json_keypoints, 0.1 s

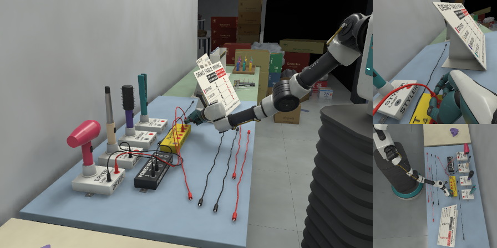R 492 -698 856, 75 -30 -59, -36 -93 2, 2, tips 19 34 107, 19 56 107, 6 45 62, -10 43 56, -22 42 51. Base. Camera 679 758 1379, -12 -93 -34, -99 13 0
{"arm": {"points": [402.2, -661.9, 926.3, 496.3, -687.6, 855.6, 488.6, -707.7, 856.0], "thumb": [19.3, 33.9, 106.8], "index": [18.9, 56.3, 107.4], "middle": [6.1, 44.7, 62.3], "ring": [-10.1, 42.9, 55.6], "little": [-21.8, 41.6, 50.8]}, "base": [0.0, 0.0, 0.000]}

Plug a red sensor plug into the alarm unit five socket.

{"arm": {"points": [399.6, -658.5, 921.9, 493.3, -684.9, 851.0, 486.2, -703.5, 851.3], "thumb": [20.3, 58.9, 89.8], "index": [22.9, 35.3, 91.4], "middle": [6.0, 44.7, 63.2], "ring": [-10.4, 43.3, 56.0], "little": [-21.2, 41.2, 51.4]}, "base": [-0.1, -0.1, 0.000]}
